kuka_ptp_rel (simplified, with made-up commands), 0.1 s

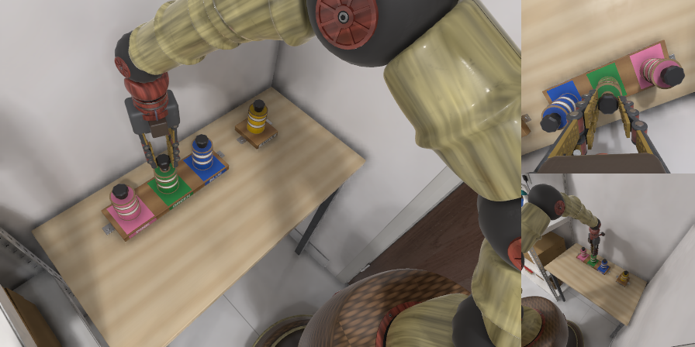R joints -29 28 28 76 0 48 -154, 602 320 143, 0 0 -100, -5 100 0, 32. Torso joints 255. Base. Camera 113 351 793, 48 -30 -82, -37 -92 12

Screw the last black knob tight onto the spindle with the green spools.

PTP_REL {A1 0.00, A2 0.18, A3 0.11, A4 -0.04, A5 0.00, A6 -0.26, A7 0.00}
GRIP(20.4)
